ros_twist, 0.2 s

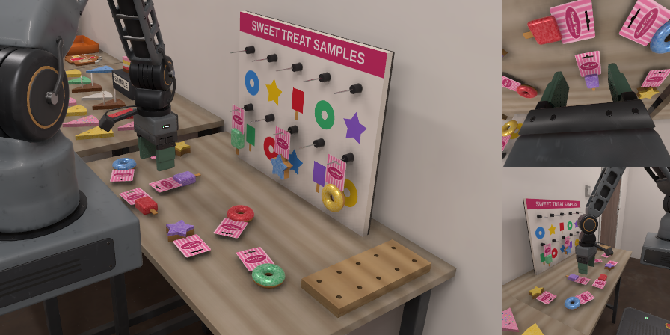R 383 278 82, 0 0 -100, -4 100 0, 66. Camera -63 -700 571, 52 73 -43, 82 -57 3

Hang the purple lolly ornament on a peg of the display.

twist: {linear: {x: 0.005, y: 0.006, z: -0.031}, angular: {x: 0.00, y: 0.00, z: 0.00}}
gripper: {position: 0.066}
